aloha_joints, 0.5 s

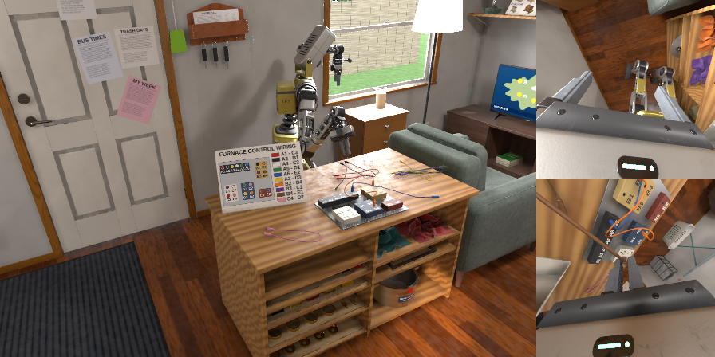R joints -8 34 61 127 13 -115 -113, 211 -615 220, 16 -60 -78, 88 -27 39, 11. L joints -3 116 31 128 -53 94 -133, 283 288 349, 0 0 -100, 0 -100 0, 110. Torso joints 355. Base. Camera -98 -2383 990, -4 89 -45, 100 2 -5
[-0.048, 2.025, 0.534, 2.226, -0.926, 1.633, -2.329, 1.00, -0.144, 0.593, 1.066, 2.220, 0.221, -2.002, -1.977, 0.10, 0.355, 0.000, 0.000, 0.000]

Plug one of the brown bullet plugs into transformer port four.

[-0.048, 2.026, 0.535, 2.225, -0.924, 1.634, -2.329, 1.00, -0.028, 0.799, 1.022, 1.875, 0.549, -2.006, -1.668, 0.00, 0.354, 0.000, 0.000, 0.000]
